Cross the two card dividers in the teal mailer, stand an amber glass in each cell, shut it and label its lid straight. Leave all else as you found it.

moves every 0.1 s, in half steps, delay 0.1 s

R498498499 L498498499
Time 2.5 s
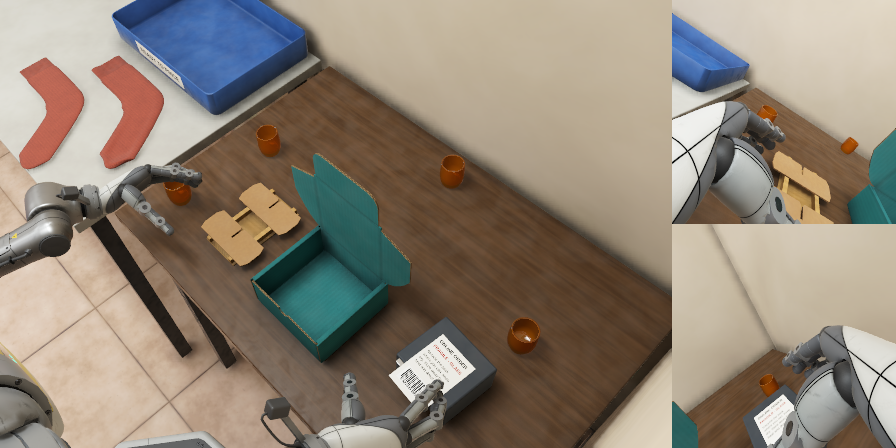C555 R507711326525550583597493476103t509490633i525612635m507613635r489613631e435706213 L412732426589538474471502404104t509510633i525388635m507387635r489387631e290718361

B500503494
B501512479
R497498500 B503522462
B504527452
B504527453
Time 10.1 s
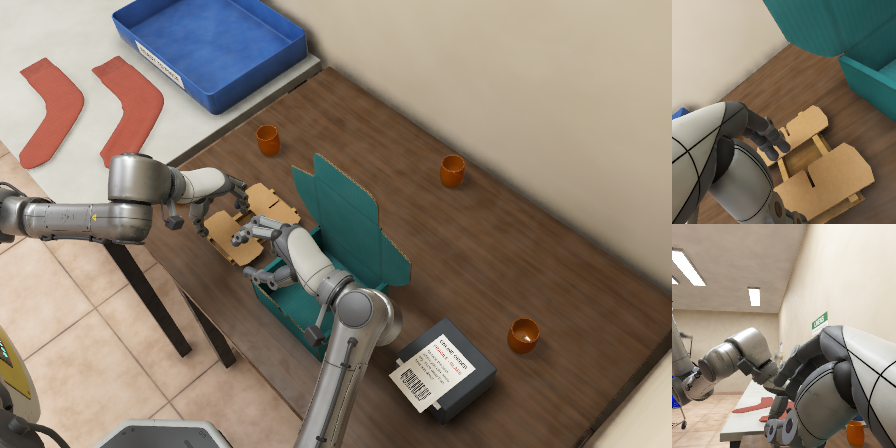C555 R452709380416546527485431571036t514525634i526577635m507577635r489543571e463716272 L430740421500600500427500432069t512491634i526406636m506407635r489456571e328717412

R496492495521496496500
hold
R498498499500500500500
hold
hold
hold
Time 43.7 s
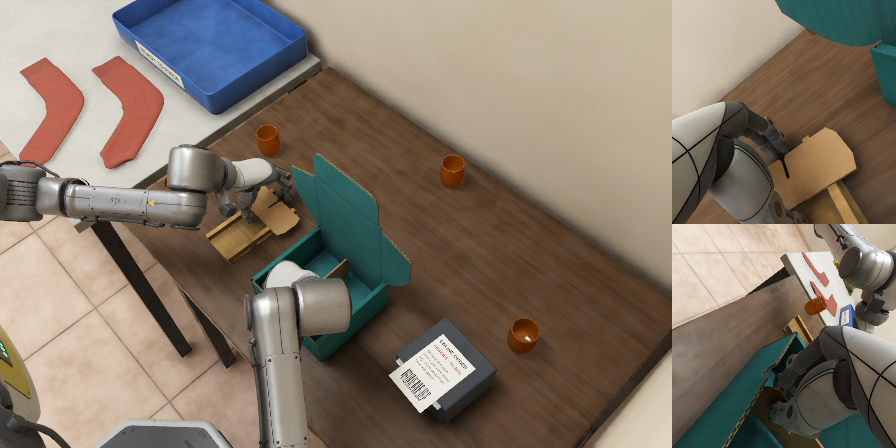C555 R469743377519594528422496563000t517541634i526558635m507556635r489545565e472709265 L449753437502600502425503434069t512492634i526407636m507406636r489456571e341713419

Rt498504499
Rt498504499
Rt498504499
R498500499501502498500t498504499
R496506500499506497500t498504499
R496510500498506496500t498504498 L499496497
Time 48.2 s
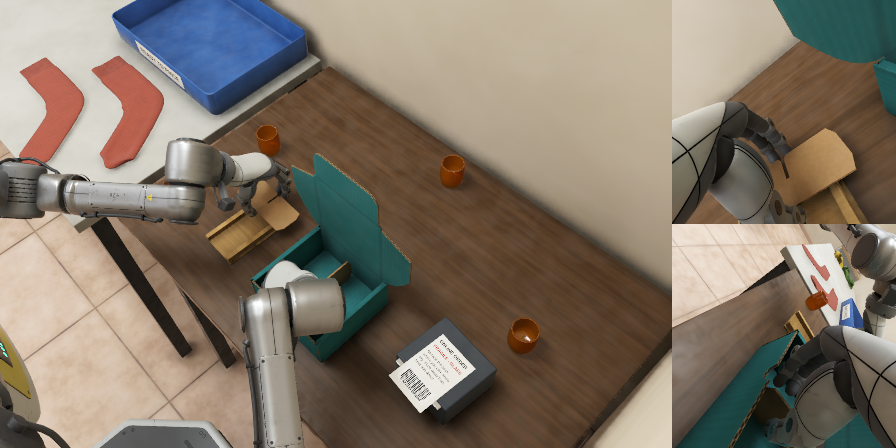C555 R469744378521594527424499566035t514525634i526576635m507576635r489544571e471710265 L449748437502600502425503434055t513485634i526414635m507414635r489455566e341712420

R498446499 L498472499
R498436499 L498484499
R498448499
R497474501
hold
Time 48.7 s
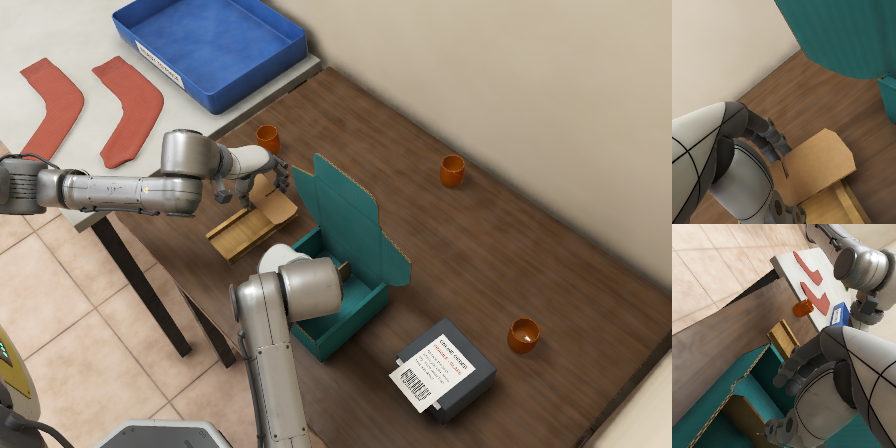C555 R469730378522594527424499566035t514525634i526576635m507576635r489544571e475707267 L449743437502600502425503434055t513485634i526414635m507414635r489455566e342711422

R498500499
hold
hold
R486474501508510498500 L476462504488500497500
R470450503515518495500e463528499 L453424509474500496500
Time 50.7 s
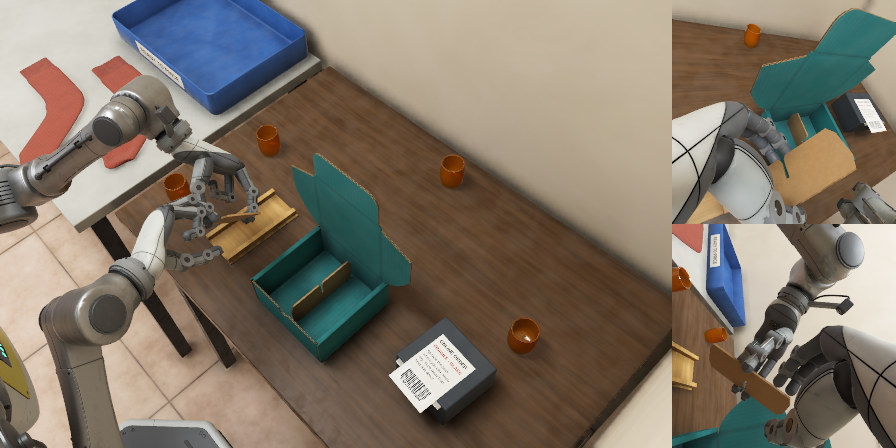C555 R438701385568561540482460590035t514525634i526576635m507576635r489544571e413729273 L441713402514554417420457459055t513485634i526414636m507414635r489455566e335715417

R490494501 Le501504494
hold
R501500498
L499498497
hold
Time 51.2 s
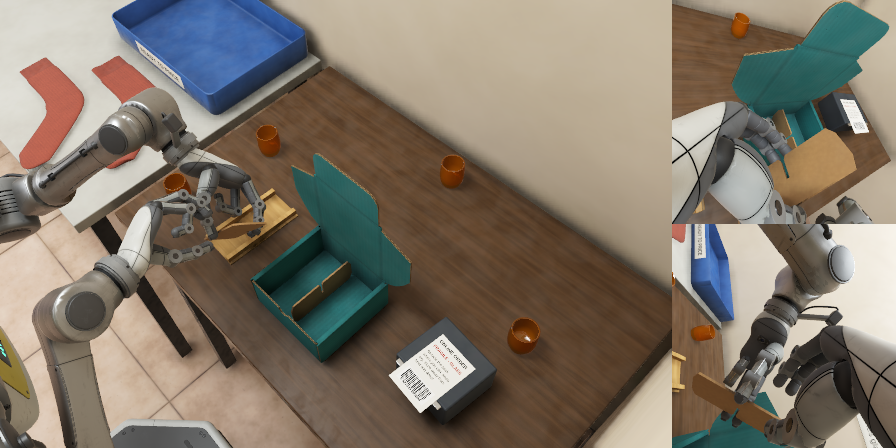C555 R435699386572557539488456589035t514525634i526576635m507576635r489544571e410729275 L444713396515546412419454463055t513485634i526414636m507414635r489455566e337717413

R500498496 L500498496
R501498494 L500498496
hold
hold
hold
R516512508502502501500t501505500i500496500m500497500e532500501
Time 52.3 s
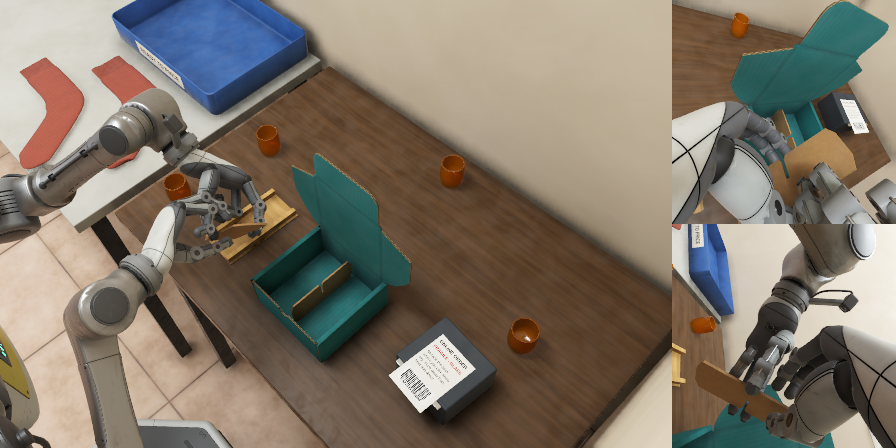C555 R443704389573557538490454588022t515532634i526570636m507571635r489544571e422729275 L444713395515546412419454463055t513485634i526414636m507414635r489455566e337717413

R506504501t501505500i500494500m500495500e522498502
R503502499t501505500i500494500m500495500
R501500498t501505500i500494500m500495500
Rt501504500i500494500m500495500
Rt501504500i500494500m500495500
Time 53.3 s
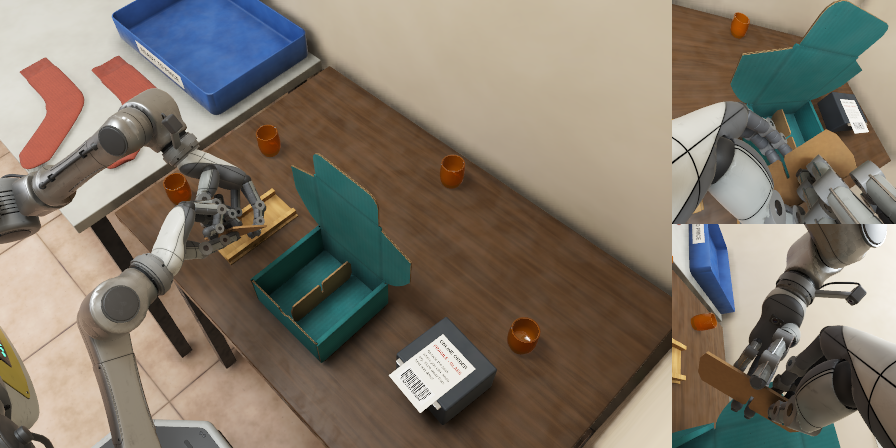C555 R445706390572557538490454588000t517542634i526558636m507558635r489544571e427728275 L444713395515546412419454463055t513485634i526414636m507414635r489455566e337717413

Rt501510497r500500497 Lt500497500m500502500
Rt501510497i498493498r500500497 Lt500499500i500501500m500501500
Rt501510497r500500497 Lt500501500i500499500m500499500
Rt501510496r500500497
Rt501510496r500501497 Lt500501500i500498500m500499500
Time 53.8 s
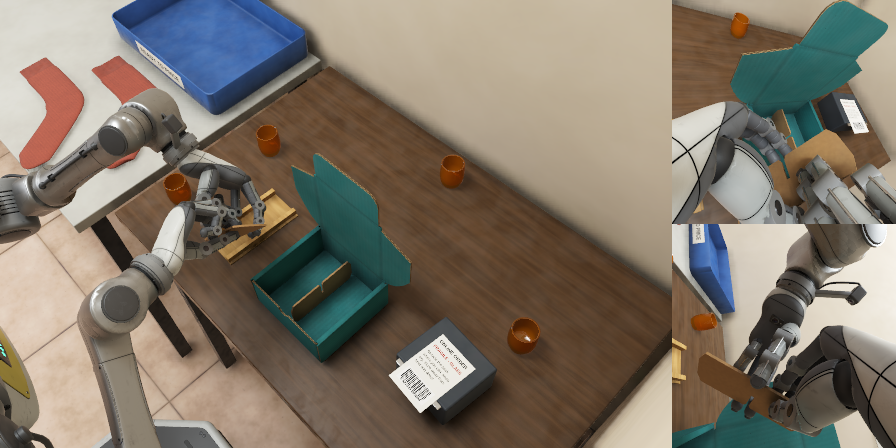C555 R445706390572557538490454588000t517543634i526558636m507558635r489544566e427728275 L444713395515546412419454463056t513486634i526413636m507413635r489455566e337717413

Rt500510496r500501497 Lt500501500m500499500
Rt500510497r500501497 Lt500503500i500497500m500497500
Rt500510497r500501498 Lt499505500i500494500m500494500r500501502
Rt500510497 Li500495500r500501504
Rt500510497r500502499 Lr500501504
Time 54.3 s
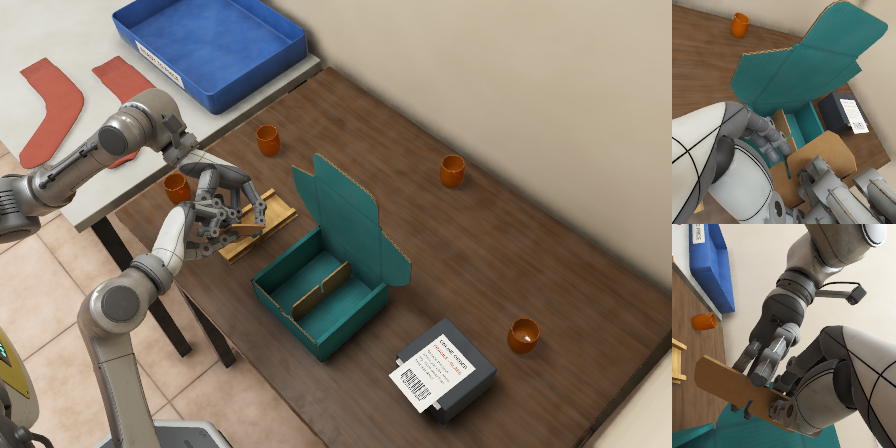C555 R445706390572557538490454588000t517543634i525557636m507558635r489545562e427728275 L444713395515546412419454463062t512488634i526410636m507411635r489455566e337717413

Rt500510497 L499496502r500500503
Rt500510496 L495484527r500500502
Rt500510496 L488472554503500499500
Rt500510496 L479478562513504501500
R501500498502502501500t500510497 L469492558525510501500
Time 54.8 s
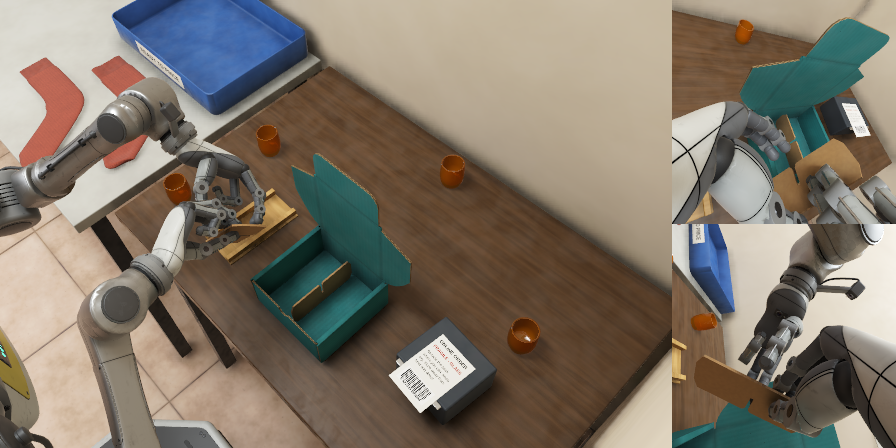C555 R445706390572557538490454588000t517543634i525557636m507558635r489547560e427728275 L443710401515546413419455462069t512492634i526406636m507407635r489456571e336714417

R518504494501508514500t500510497e525496508 L466502547529512502500
R534510490499514528500t500510497e551492520 L466510536534512502500
R542512488499518532500t500510497e546492521 L468514530534512502500
R542514488496518533500t500510497e537492520 L469516528534512502500
R541512487496518533500t500510497m499497499e535492519 L466516529534512502500
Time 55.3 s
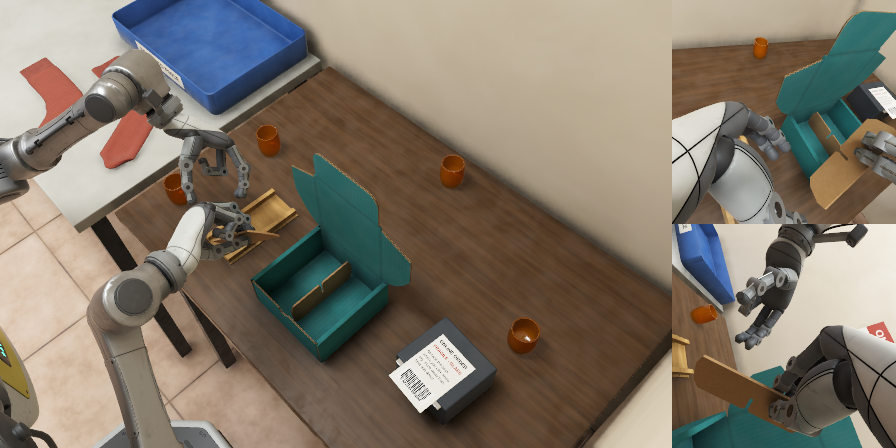C555 R450708389567567533502454589000t517543634i525557636m507558635r489547560e434727277 L435712414507567426416464460069t512492634i526406636m507407635r489456571e330707427

R541512487498520534500t500510497e517496518 L466516529534512502500
R542512488499520532500t500510496e510498518 L467516527536512503500
R542512488497518531500t500510496e527492514 L467516527536512503500
R543514487496518533500t499510496e526492516 L467516527534512502500
R545512488499520532500t499510497e508496517 L469516528534512502500
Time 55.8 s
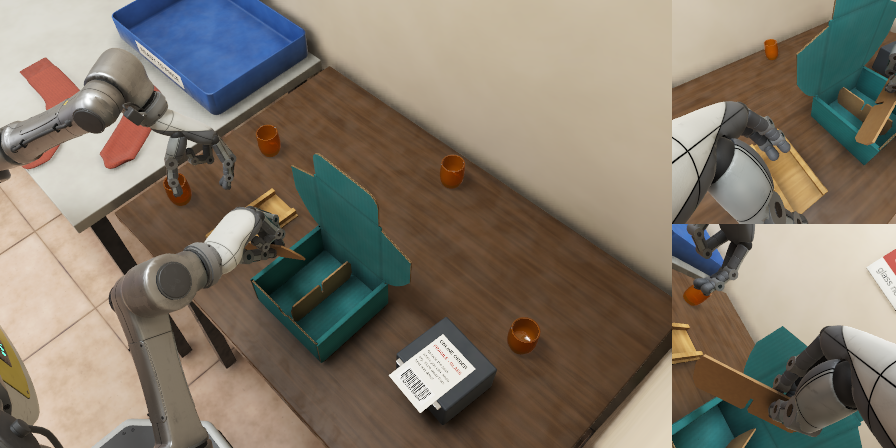C555 R462713386545587520534462586000t517543634i525557636m506558635r489547560e441725281 L424718425497589454412476460069t512492634i526406636m507407635r489456571e322703431

R542514488499520532500t499510497e509496515 L467518527534512502500
R542514488497518531500t499510497e523492512 L466518526535512500500
R545514488497518531500t499510496e531490510 L466518526535512500500
R546514486498518534500t499510496e522492511 L467518527534512502500
R546516486498518534500t499510496e508496514 L466520529534512502500
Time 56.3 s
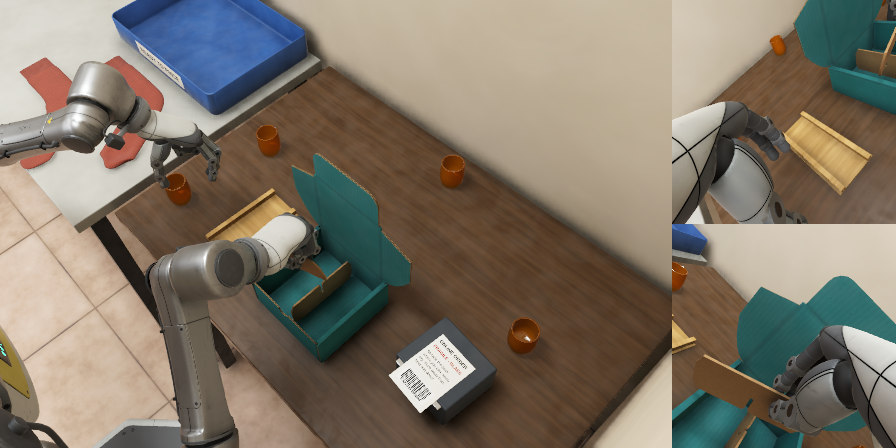C555 R473718383518597513558479579000t517543634i525557636m506558635r489547560e446724284 L415724434493599485407488464069t512492634i526406636m507407635r489456571e312699431

R543520487497518531500t499510497e502498515 L467520527534512502500
R538538488498518527500t499510497e497500505 L467520527534512502500
R530552490499514521500t499510497 L466520526534512502500
R517536492500508512500t499510497 L464520528534512502500
Rt498510496 L468520525532510501500
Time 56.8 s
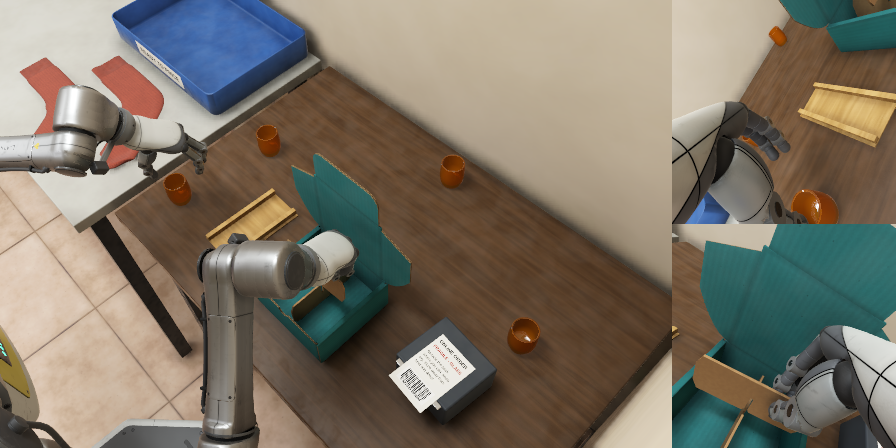C555 R482728380492599510573499569000t517543634i525557636m506558635r489547560e446723286 L406729444492598518404497472069t512492634i526406636m507407635r489456571e300697429

Rt498510496 L480512514521506501500
Rt498510496
Rt498510497
Rt498510497 L501498498
Rt498510497
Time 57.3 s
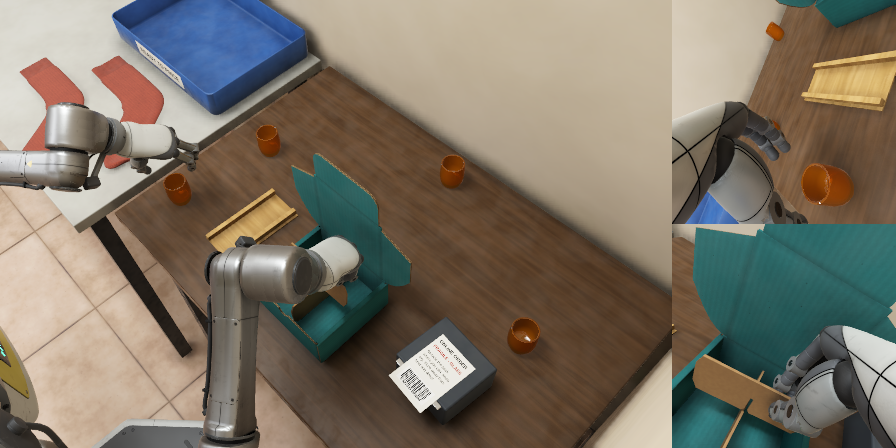C555 R483729380491599510574500568000t517543634i525557636m506558635r489547560e446724285 L402732448492594533403500477069t512492634i526406636m507407635r489456571e295696426

Rt498510497
Rt498510497
R498498499t498510496 L498496499
Rt498510496
Rt498509496
Rt497509497
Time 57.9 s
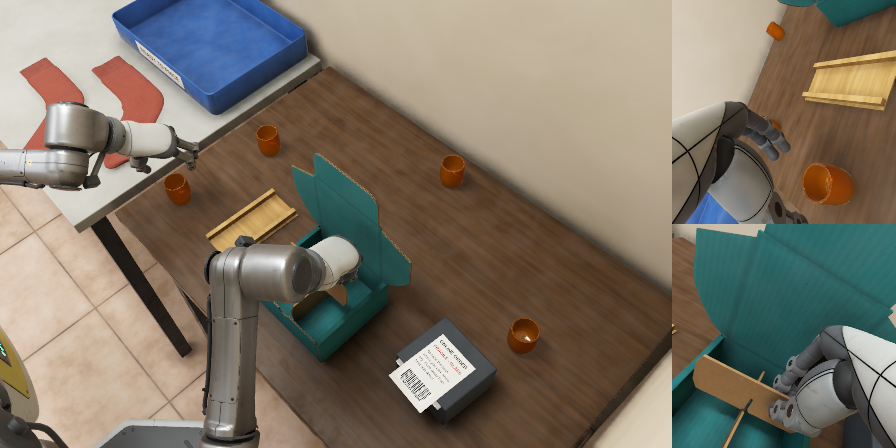C555 R483729380491599510574500568000t517543634i525557636m506558635r489547560e446724285 L402732449492594533403500477069t512492634i526406636m507407635r489456571e294696426

Rt497509497
R500500496505502496500t497510497
R499506495513506487500t497510497
R499506495514506485500t497510497
R498502496t497510497
R499500497504502498500t497510497
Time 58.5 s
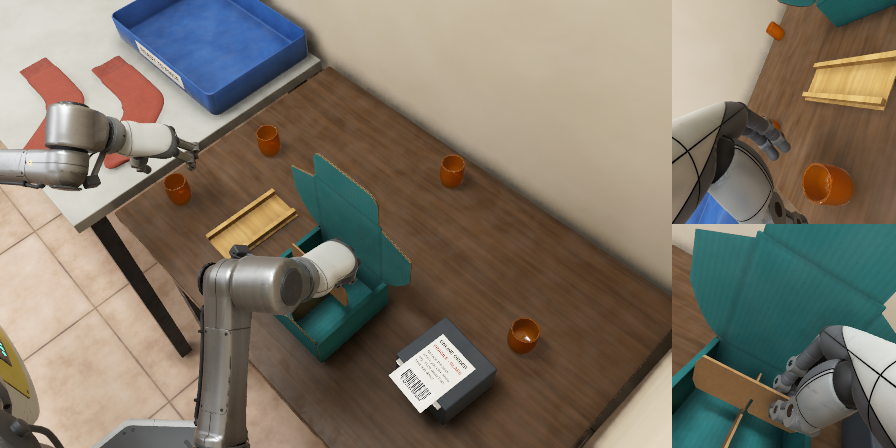C555 R483730380498599517575490565000t517542634i525557636m506558635r489547560e441725281 L402732449492594533403500477069t512492634i526406636m507407635r489456571e295696426

Rt497510497
Rt497510497
R499502497499500502500t497510496
R500508500498500503500t497510496e518496497
R500512500t496510496e520496494
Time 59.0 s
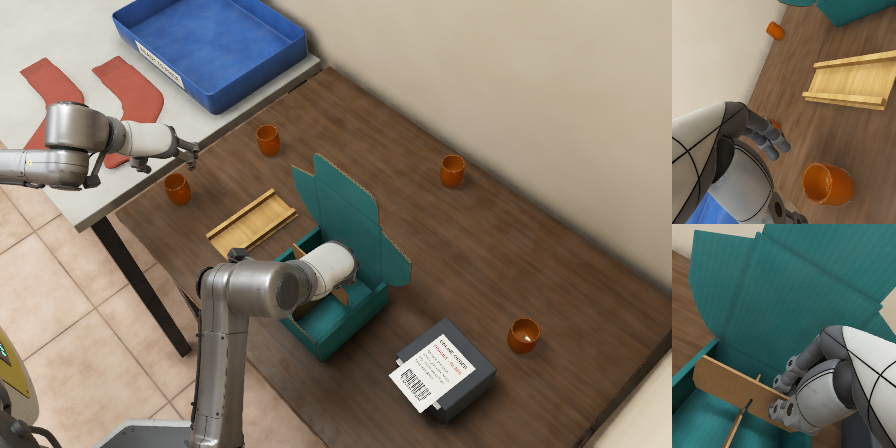C555 R483731380499598518576489564000t517543634i525557636m506558635r489547560e441725281 L402732449492594533403500477069t512492634i526406636m507407635r489456571e295696426

R501516498t496510497e507498493
R500520496t496510497
R500520496t496510497
R499520497t496510497
R499520497t496510497
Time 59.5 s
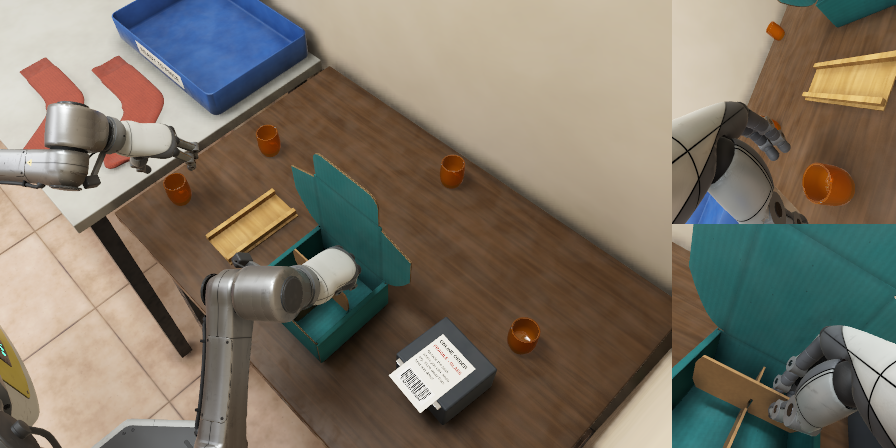C555 R483735380498598517576491564000t517542634i525557636m506558635r489547560e442725278 L402732449492594533403500477069t512492634i526406636m507407635r489456571e295696426

R499518497t496510496
R499518497t496510496
R499518497t496510496
R499516497t496510497
R501516498t496510497
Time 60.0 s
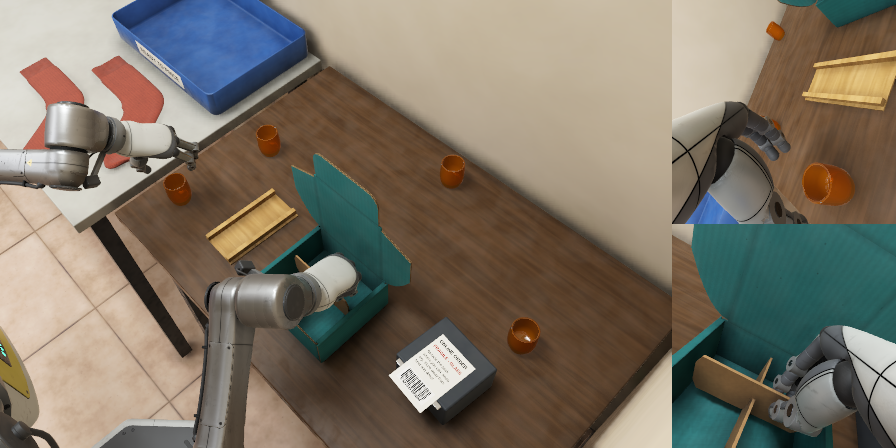C555 R483740380498598517576490564000t517543634i525557636m506558635r489547560e440726277 L402732449492594533403500477069t512492634i526406636m507407635r489456571e295696426

R501514498500498500500t496510497
R499514497t496510496
R499514497t496510496m500497499
R501510498t496510496
Rt496510497
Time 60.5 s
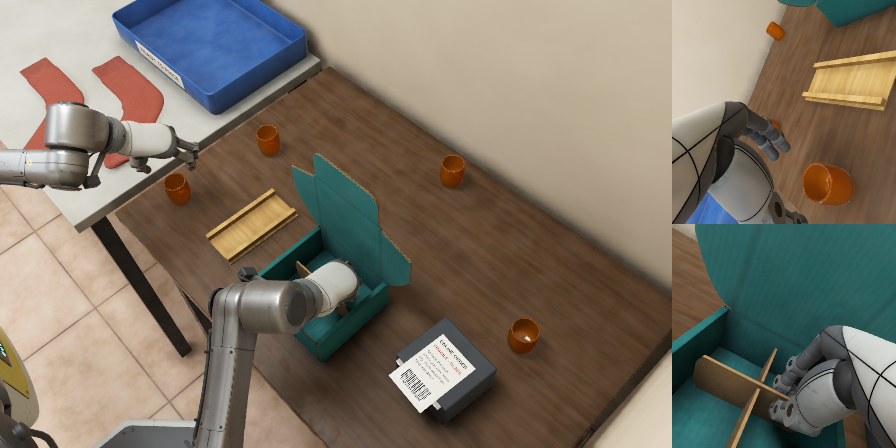C555 R483746380498599517575491565000t517543634i525557636m506558635r489547560e439726276 L402732449492594533403500477069t512492634i526406636m507407635r489456571e295696426

Rt496510497
Rt496510497
R499502497t496510497
Rt498505498i500497499m500499499
Rt500500499i500499500m500499500
Rt500499500i500501500m500501500
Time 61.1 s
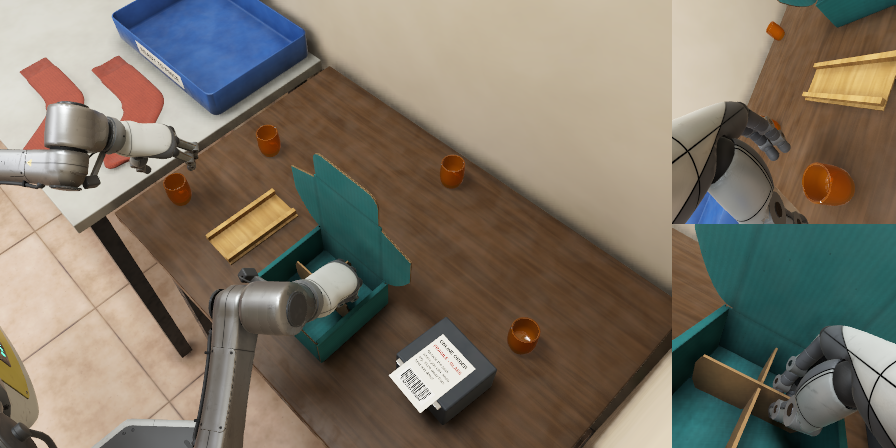C555 R483746380498598517575490565000t517542634i526557636m507559635r489547560e439726275 L402732449492594533403500477069t512492634i526406636m507407635r489456571e295696426

hold
Rt500499500i499501500m500502500
Rt500499500i500502500
Rt499495500i500505500m500504500
Ri500506499r500498505
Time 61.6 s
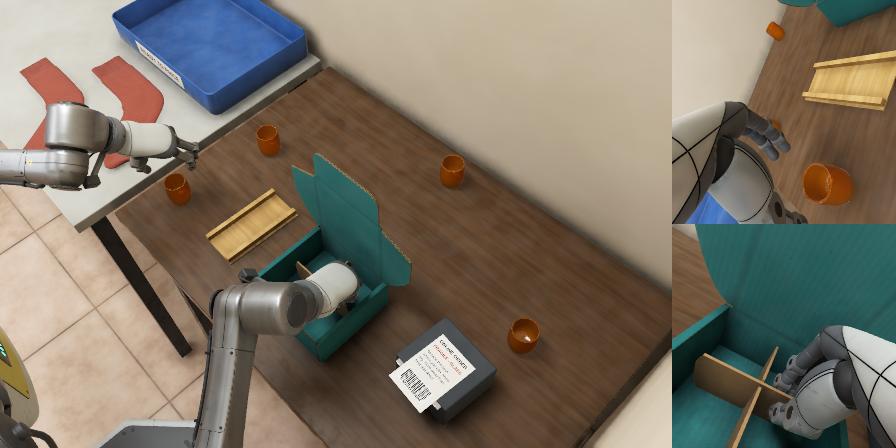C555 R483746380498599517575491565004t517540634i525559636m507561635r489547560e439726275 L402732449492594533403500477069t512492634i526406636m507407635r489456571e295696426

Rt500498500m500503500
Ri500502500r500499506
Rr500499506
hold
Ri500499500r500499503
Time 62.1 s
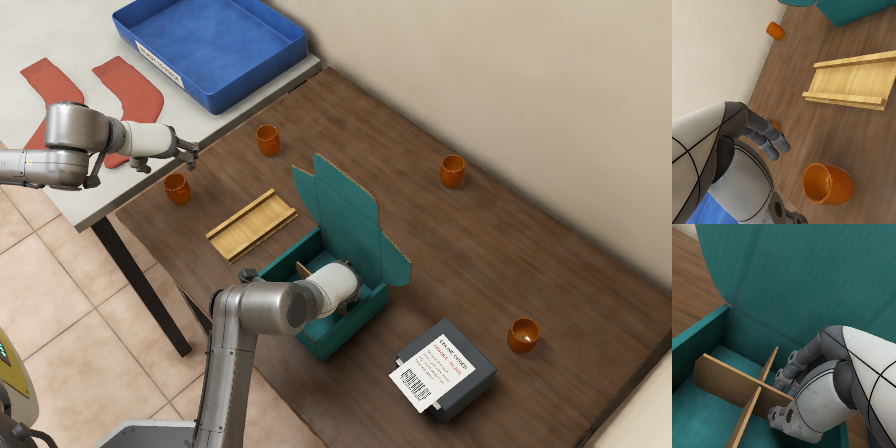C555 R483746380498599517575491565011t516537634i525565636m507564635r489544569e439726275 L402732449492594533403500477069t512492634i526406636m507407635r489456571e295696426

hold
Rr500499501
Lt500501500i499499500m500501500
Lt499505501i497494501m499513496
Lt498511500i494488500m498536478
Lt498515499i494486499m499541458
Lt498513498i494490498m501528457
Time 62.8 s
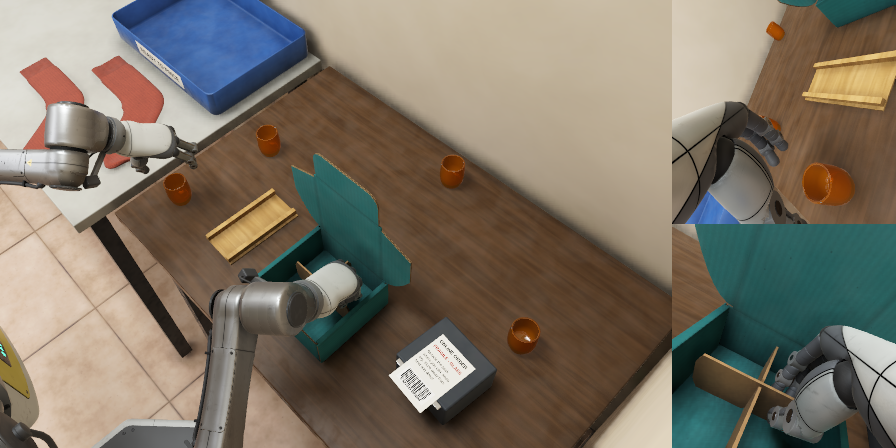C555 R483746380498599517575491565011t516537634i525564636m507564635r489543571e439726275 L402732449492594533403500477069t511498635i522399636m505425628r489456571e295696426

Li496494499
hold
Lm501500494
hold
R499492497t499496500i500504500m500503500 L499500497t501493501i500503501
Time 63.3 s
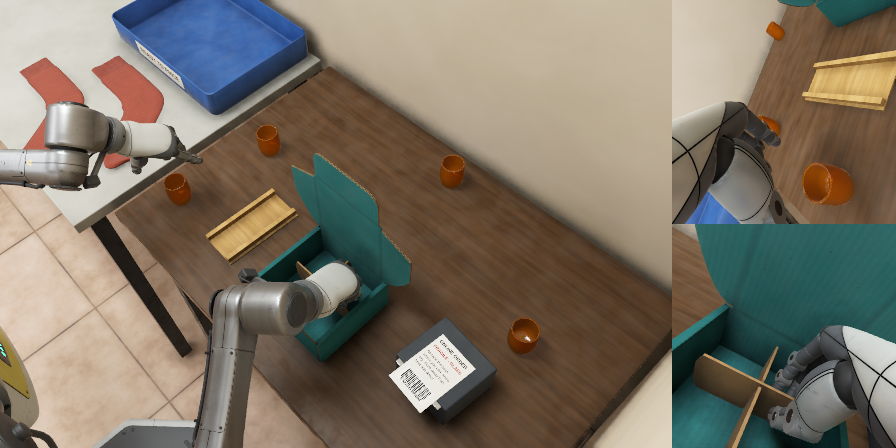C555 R483746380498599517575491565011t516537634i525564636m507564635r489543571e439726275 L402732449492594533403500477073t509510633i516389635m506453585r489456571e295696426

R499482497t499493500i500507500m500507500 L500504496t502490501i500506501m500500499
R499468497t498491500i500510500m500510500 L500506496t502488500i500509500
R501454498t498490500i500510500m500511500 L500506496t502490500i500510499
R505436491t498489500i500511500m500510500 L500504496t502490500i500509499
R510420480t498489500i500511500m500510500e539488512 L500504496t502490500i500509500
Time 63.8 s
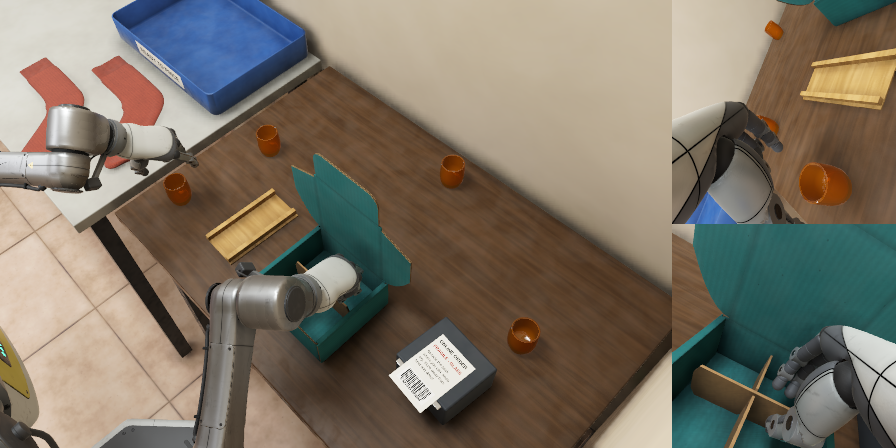C555 R483740380498598517575490565031t515527634i525574636m507575635r489543571e440726277 L402734448492594533403500477054t511497634i516401635m507453581r489456571e295697425

R524422461498496499500t498489500i500511500m500510500e547486496 L500506496t502489500i500510500
R540442435497494498500t498489500i500510500m500511500e545484469 L500506496t502489500i500511500
R552458422495494497500t498489500i500510500m500511500e546480448 L500504496t502490500i500511500
R556464419496494495500t498489500i500510500m500511500 L500504496t501492500i500510500
R564472429493490493500t499492500i500509500m500509500 L500506496t501494500i500504500
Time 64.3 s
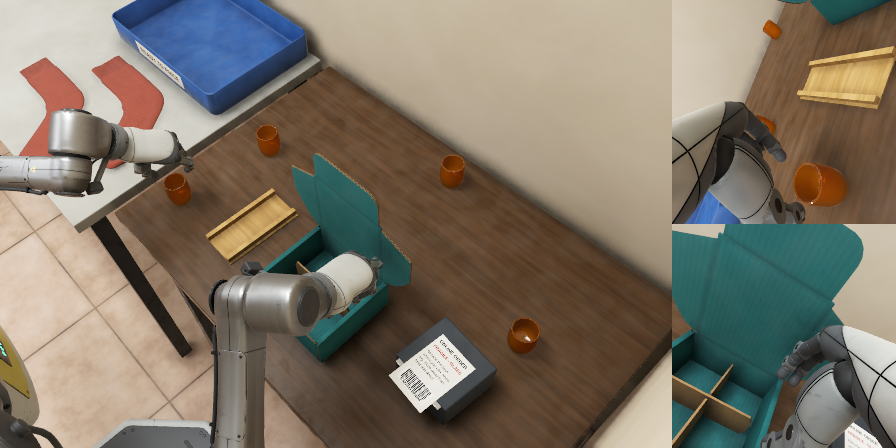C555 R492723367499599515573491568066t512510634i525592636m507592635r489543571e451722271 L402735448492594533403500477029t514480634i516417635m507453581r489456571e295698424

R578482445490486489500 L500508496t500501500i500504500
R592494465488484488500 L499514497t500499500
R597506484487482487500 L498522499t500501500i500501500
R598516501488480485500 L498526499t500494499i500505499m500500498r500500498
R596522512488478485500 L499524497t500499500i500501500m499500500r500500501
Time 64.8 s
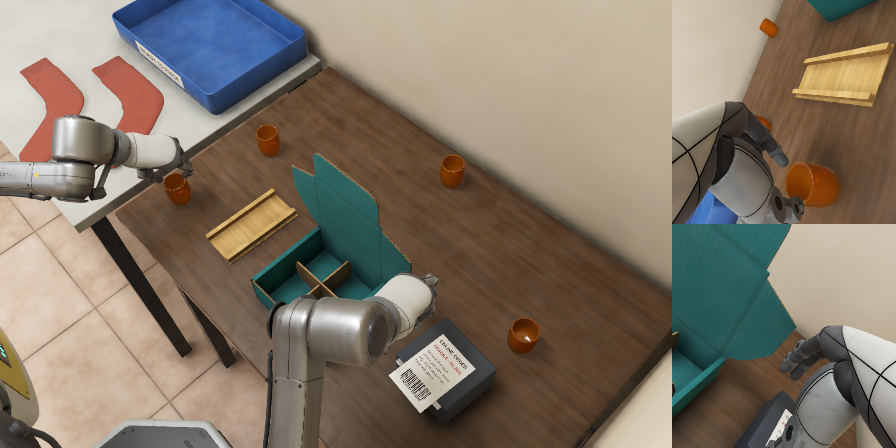C555 R511719355506600507564491576082t511502634i525600636m507601635r489543571e467712260 L402738447492594533403500477022t514477634i517423635m507453580r489456571e294699423

R594524515487478483500 L499518497t500499500i500502500r500500501
R595524518487480483500 L497522498t500494499i501506499m500500498r500500499
R594526522487480483500 L496524500t501493499m501500496r500500497
R596528523487478483500 Lt501491499r500500497
R594528522486478484500 Lt501491499m500500497r500500497
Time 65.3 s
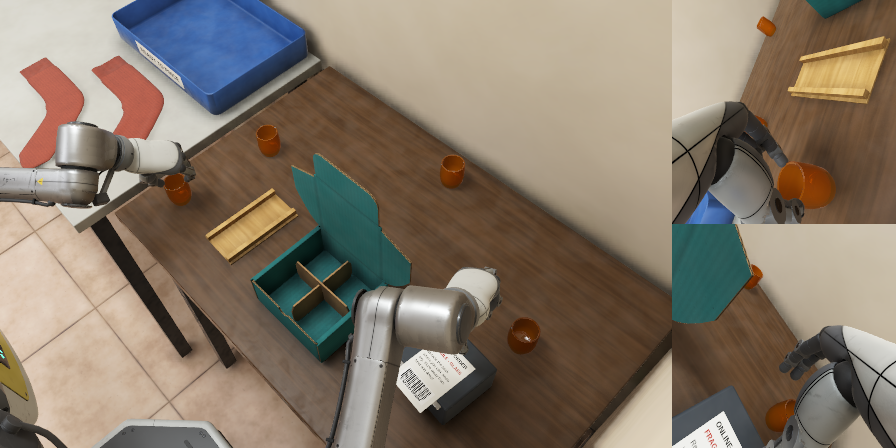C555 R539725358519598497546494589083t511502634i525601636m507601635r489543571e481701264 L402742447492594534403500477024t514478634i516423635m507453579r489456570e295700421

R594526522486478484500 Lt501491499m500500497r500500497
R571520518489482487500
R531508510 L496520500t501491499m500500497r500499497
L496508500
R495498501 L496486500
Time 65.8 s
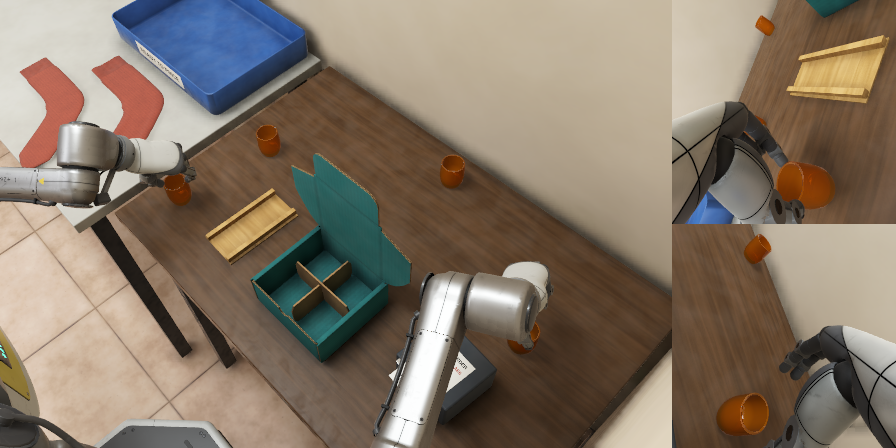C555 R562732362531594490529501596083t511502634i525601636m507601635r489543571e491692272 L402742447492594534403499477025t514480633i516423635m507453574r489456566e295700422

R497500501501500498500 L507458493499502497500t501489500i501508499m500499498r500499498
R498498499 L525432478501506498500t500493500i500506499
L543426461501510498500t500496500i500503500
L558436451500514500500t499504501i499494501m500501509r500502509
L553456455500512500500r500503508
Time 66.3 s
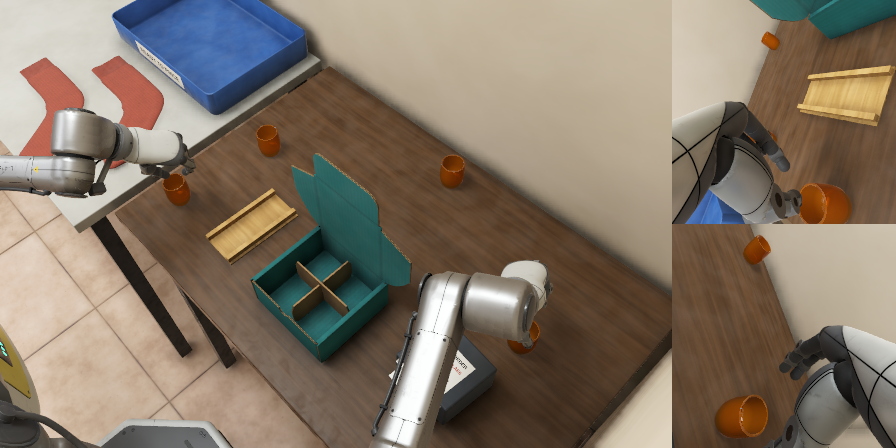C555 R562732363533594490529500596083t511502634i525601636m507601635r489543571e491693272 L408730443494594534402500481012t515470633i517431634m507452570r489454562e300699426

L525480478500506500500r500501507
L504494493
R496496500 Lm500500502
hold
hold
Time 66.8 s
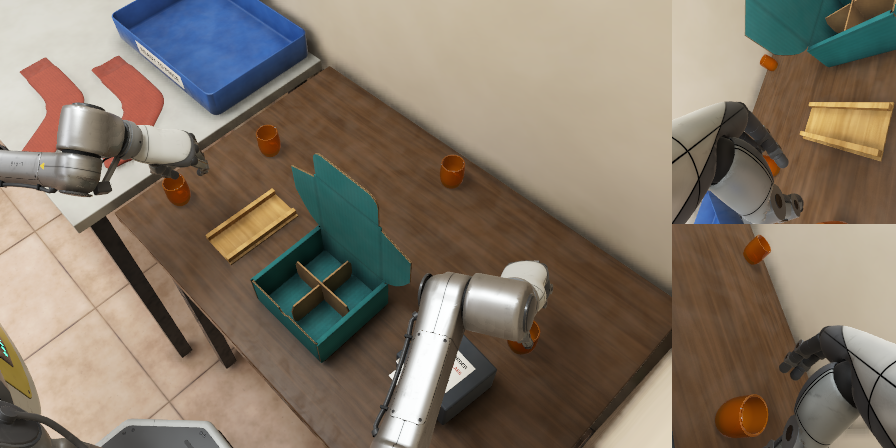C555 R562732363533594490529500596083t511502634i525601636m507601635r489543571e490693272 L415724437496594534401500487019t515474634i516424635m507453579r489457571e309700429

L489504507500498500500t500502500i500499500
R498498499 L477510514500496500500t499505500i500495500
L473514517500494500500t499508500i500492500
L473512517500494500500t498510500i500490500
L473512517500494500500t498510500i500490501
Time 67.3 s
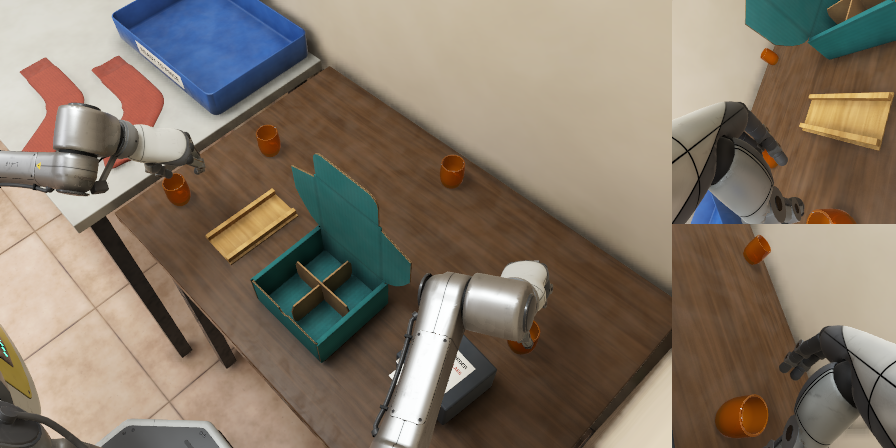C555 R562732363532594490529500596083t511502634i525601636m507601635r489543571e490693272 L411726440495594534401500484026t514479634i516419635m507453581r489456571e305699428

L475514518t498511500i500490501
L475514518500496500500t498510500i500490500
L473512517500494500500
L475512515500494500500
L476512516500494500500
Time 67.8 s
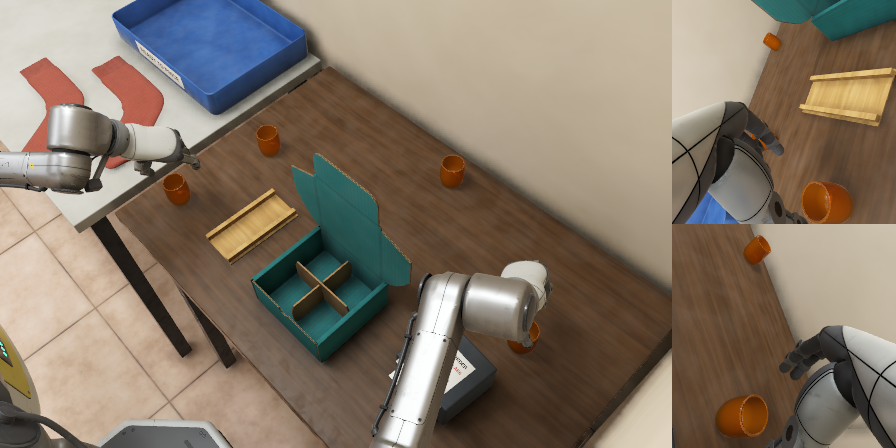C555 R562732363532594490529500596083t511502634i525601636m507601635r489543571e490693272 L404730445493594533402500479050t511494634i516403636m507453581r489456571e297698426

L485506509
L495500501
hold
hold
L498518499t500499500i500503500
L498538499503500499500t501495500i500507500
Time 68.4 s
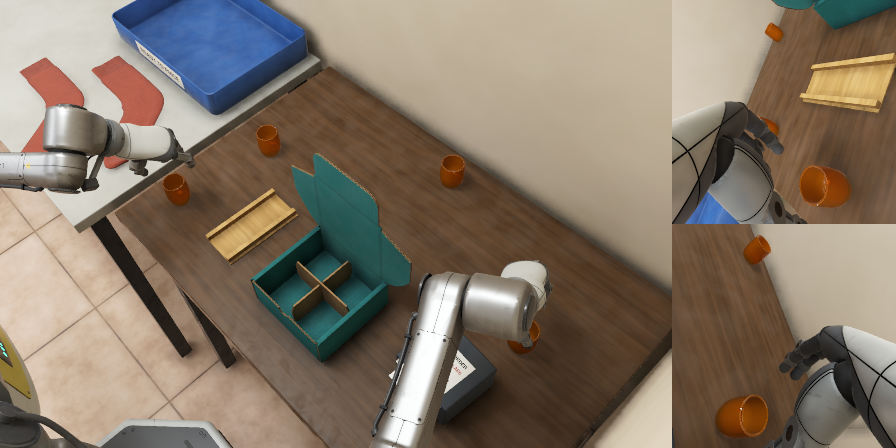C555 R562732363532594490529500596083t511502634i525601636m507601635r489543571e490693272 L401732447492594533403500477051t511495634i516403635m507453581r489456571e294697425

L498542499t501492500i500510500
L498536499t501490500i500510500
L499530497t501491500i500510500
L498524499t501491500i500510500
L498516499t501492500i500505500
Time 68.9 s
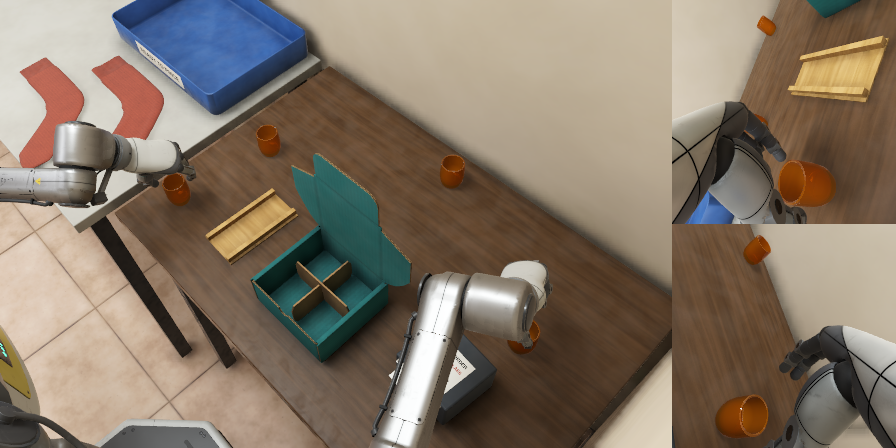C555 R562732363532594490529500596083t511502634i525601636m507601635r489543571e490693272 L401742447492594534403500477034t513485634i516416635m507453581r489456571e294701420

L498510499t501493500
Lt499502499i500504499m499500499
Lt499498499i501509499m500500497r500500497
Lt499496499i501510499m500500496
Lt500491499i501510499m500500496r500500497
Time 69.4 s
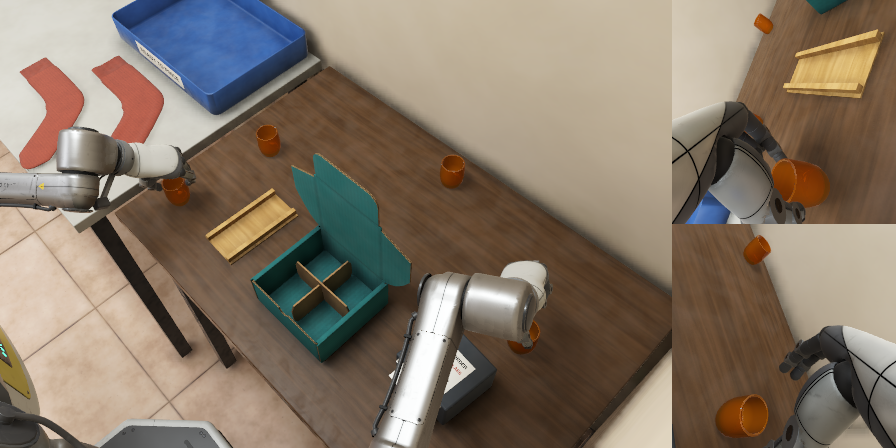C555 R562732363532594490529500596083t511502634i525601636m507601635r489543571e490693272 L401745447492594534403500477028t513482634i516422635m507453579r489456571e294702419

Lt501489498i501511498m500500497r500500497
L497498498t501486498i502512497m500500497r500500497
L498496499t501487498i502513497m500500497r500500497
L498490499t501487498m500500497r500499497
L498484499t501487498m500500497r500499497
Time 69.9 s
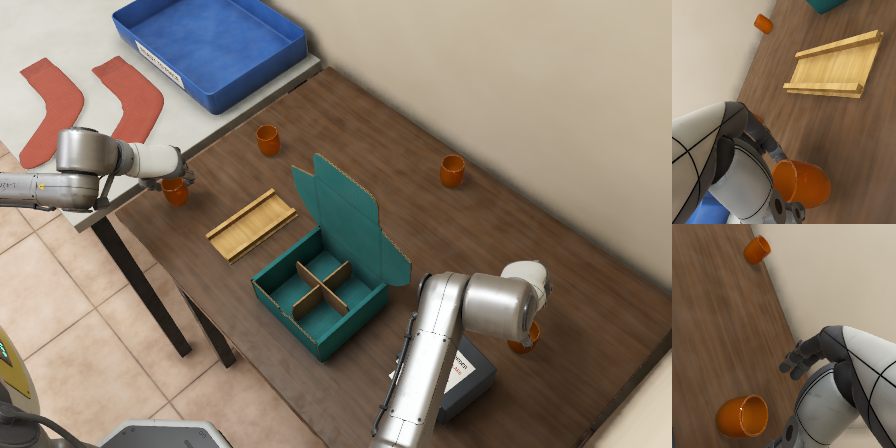C555 R562732363533594490529500596083t511502634i525601636m507601635r489543571e490693272 L401744447492594534403500477027t513481634i517423635m507453574r489456565e294702419

L498480499t501487498m500500497r500499497
L498478499t501487498m500500497
L498484499t501487498m500499498r500499498
Lt501487498m500499498
Lt501487498m500498499r500498499
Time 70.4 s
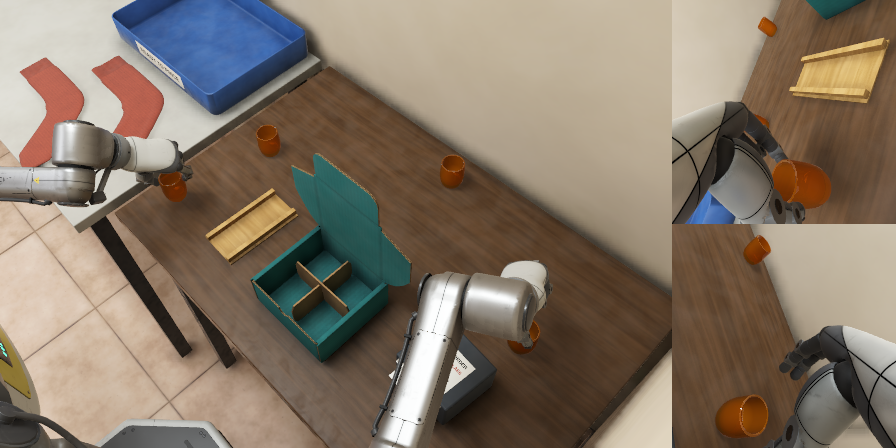C555 R562732363533594490529500596083t511502634i525601636m507601635r489543571e490693272 L401740447492594534403500477027t513481634i517423635m507453569r489455561e294700421

hold
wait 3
L500500500
hold
hold
hold
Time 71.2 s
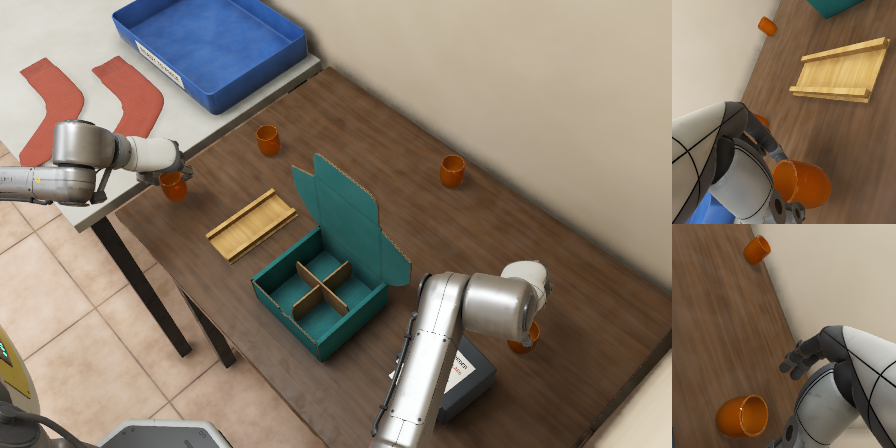C555 R562732363532594490529500596083t511502634i525601636m507601635r489543571e490693272 L401740447492594534403500477028t513481634i517423635m507451568r489453560e294700421

L505470491500502500500
L518442483500504500500
L539436467500510500500
L560442452500514500500
L569444444500516500500
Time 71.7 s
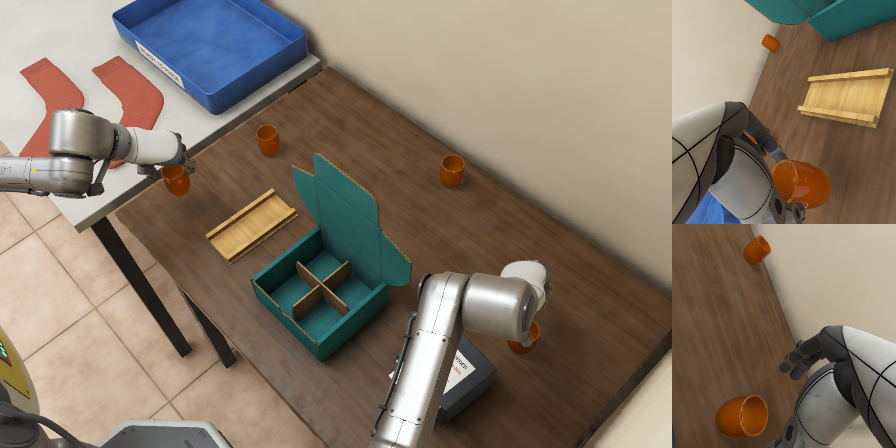C555 R562732363533594490529500596083t511502634i525601636m507601635r489543571e490693272 L408730442494594534402500482028t513481634i517423635m507451568r489453560e299699425

L573444442500516500500
L573446442500516500500
L573452442500516500500
L576460441500516500500
L581468440500516500500
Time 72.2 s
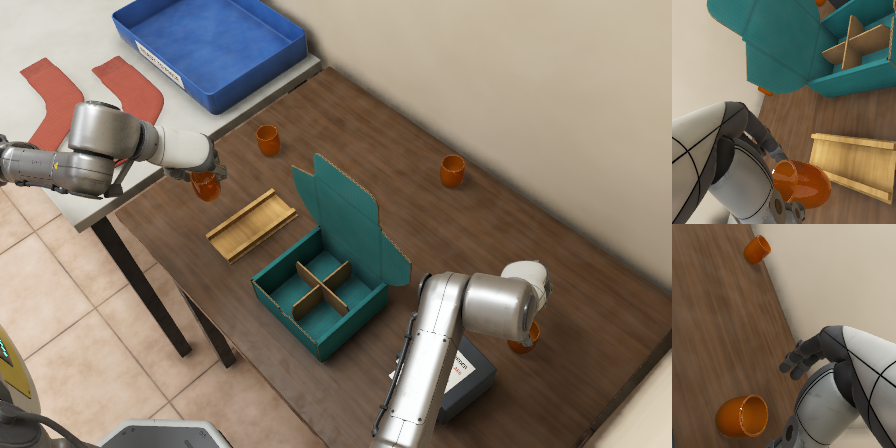C555 R562732363533594490529500596083t511502634i525601636m507601635r489543571e490693272 L426717428499593535400500496028t513481634i517423635m507451568r489453560e324702432

L586480440498514499500e608498500
L588492444498512499500
L587506445500510500500
L587516445501508498500
L588522448499508497500
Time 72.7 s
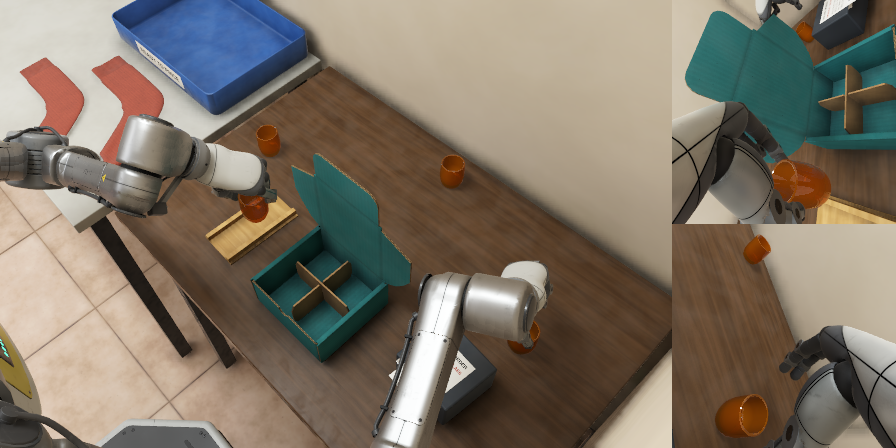C555 R562732363532594490529500596083t511502634i525601636m507601635r489543571e490693272 L451714412502593535400499508028t513481634i517423635m507451568r489453560e353703430

L587524450499508497500
L587528450499508497500
L582526454499506497500
L549514474499504497500
L512504491
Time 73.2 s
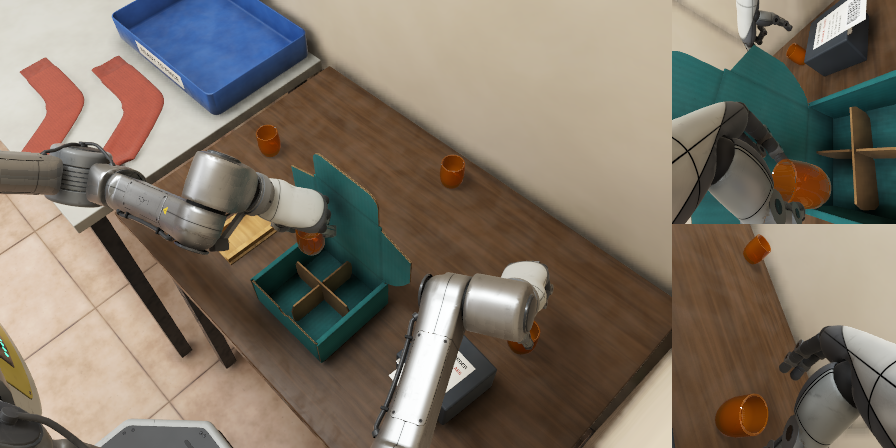C555 R562732362532594490529500596083t511502634i525601636m507601635r489543571e490693272 L477721398504593536401499515028t513481634i517423635m507451568r489453560e374703420

hold
hold
hold
hold
L499498502
